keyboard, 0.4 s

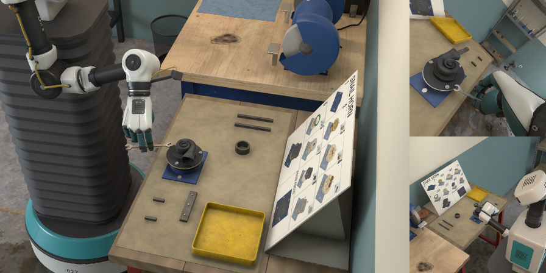R -157 956 1077, 3 100 -1, -3 -1 -100, 3, tips 15 36 124, 24 54 125, 7 55 125, -10 43 56, -22 42 51. Base. Camera 1010, 0 65 76, 100 0 0

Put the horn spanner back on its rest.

> a1 r17 x3
